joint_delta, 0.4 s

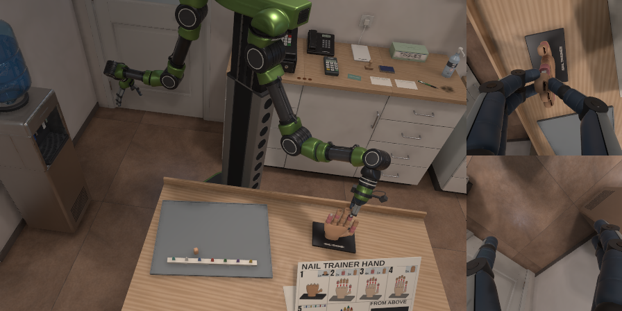R joints 59 12 79 -36 -111 -66, 248 -610 864, 0 0 -100, 100 0 0, 126, tips 0 -75 146, 12 74 147, -12 74 147. L joints 94 30 89 36 -103 120, 100 779 1070, -6 -2 -100, 93 36 -6, 8, tips 0 12 144, 12 -14 146, -12 -13 146. Torso joints 735. Base. Camera 1063 1015 2182, -52 -48 -71, -72 69 6

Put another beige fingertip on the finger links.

L490491511461528550492t500488495i500513495m500513495 B500500500
